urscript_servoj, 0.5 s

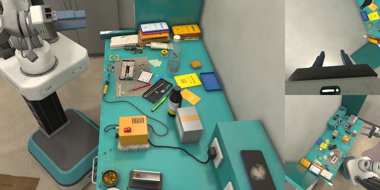R joints 32 -9 138 87 87 -1, 423 35 531, 53 84 -7, -54 28 -79, 53. Torso joints 538. Camera 941 -297 869, -44 50 -74, 75 66 0
servoj([0.5602, -0.1530, 2.4008, 1.5182, 1.5228, -0.0242])
rq_move(133)
set_torso([0.538])

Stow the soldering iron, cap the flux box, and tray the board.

servoj([0.5604, -0.1538, 2.3984, 1.5131, 1.5208, -1.1052])
rq_move(181)
